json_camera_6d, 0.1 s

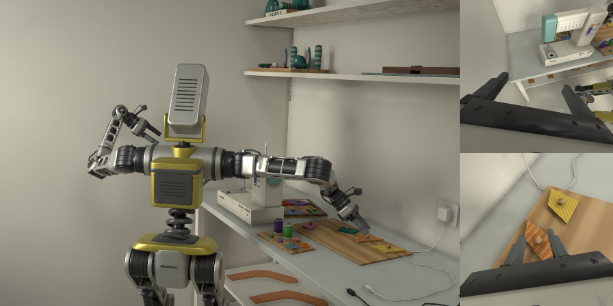R 526 295 1844, 65 75 -15, -38 15 -91, 44. L -344 -71 2266, 79 55 27, 4 40 -92, 110. Base. Camera 646, 3 -98 -17
{"right": {"position": [0.526, 0.295, 1.844], "rotation": [0.660, -0.647, -0.382, -0.379, 0.152, -0.913], "gripper": 0.044}, "left": {"position": [-0.344, -0.071, 2.266], "rotation": [0.614, -0.734, -0.290, 0.039, 0.396, -0.918], "gripper": 0.110}, "base": [0.000, 0.000, 0.000]}

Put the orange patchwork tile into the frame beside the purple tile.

{"right": {"position": [0.529, 0.309, 1.845], "rotation": [0.659, -0.647, -0.383, -0.379, 0.153, -0.912], "gripper": 0.044}, "left": {"position": [-0.344, -0.071, 2.266], "rotation": [0.614, -0.734, -0.290, 0.039, 0.395, -0.918], "gripper": 0.110}, "base": [0.000, 0.000, 0.000]}
